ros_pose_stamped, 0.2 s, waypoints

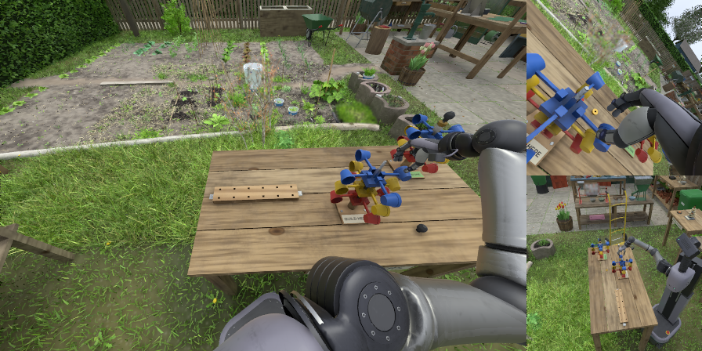R 192 -598 262, 5 4 -100, 87 -50 3, 33, tips 13 17 105, 20 62 105, 6 62 105, -8 34 55. Base. Head -33 50. Camera 113 -45 645, 54 -35 -77, -54 -84 0
pose: {position: {x: 0.1923, y: -0.5984, z: 0.2616}, orientation: {x: -0.865, y: -0.502, z: -0.032, w: 0.004}}
gripper: {position: 0.0327}
thumb: {thumb_x: 0.0126, thumb_y: 0.0169, thumb_z: 0.1047}
index: {index_x: 0.0202, index_y: 0.0623, index_z: 0.1054}
middle: {middle_x: 0.0056, middle_y: 0.0621, middle_z: 0.1050}
ring: {ring_x: -0.0083, ring_y: 0.0335, ring_z: 0.0554}
base: {forward: 0.0000, left: 0.0000, turn_left: 0.000}
head: {pan: -0.576, tilt: 0.871}

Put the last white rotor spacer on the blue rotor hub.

pose: {position: {x: 0.1906, y: -0.6012, z: 0.3027}, orientation: {x: -0.864, y: -0.502, z: -0.027, w: -0.001}}
gripper: {position: 0.0409}
thumb: {thumb_x: 0.0127, thumb_y: 0.0124, thumb_z: 0.1046}
index: {index_x: 0.0202, index_y: 0.0657, index_z: 0.1053}
middle: {middle_x: 0.0055, middle_y: 0.0661, middle_z: 0.1050}
ring: {ring_x: -0.0083, ring_y: 0.0335, ring_z: 0.0555}
base: {forward: 0.0005, left: 0.0004, turn_left: -0.001}
head: {pan: -0.573, tilt: 0.871}
